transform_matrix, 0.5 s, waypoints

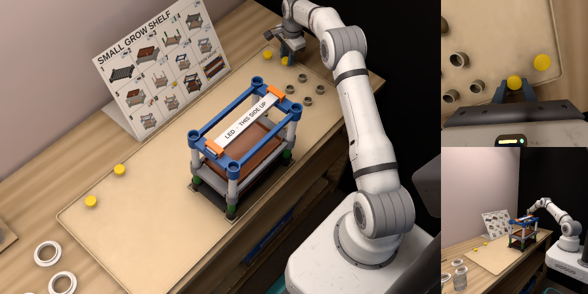R 650 -391 32, 0 0 -100, 97 -26 0, 31. Base. Camera -27 625 1286, 39 -40 -83, -71 -70 0
matrix: 0.256 0.967 0.002 0.650 0.967 -0.256 0.001 -0.391 0.001 0.002 -1.000 0.032; gripper: 0.031
base: 0.000 0.000 0.000

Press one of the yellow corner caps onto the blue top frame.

matrix: 0.256 0.967 0.002 0.647 0.967 -0.256 0.001 -0.389 0.001 0.002 -1.000 0.050; gripper: 0.019
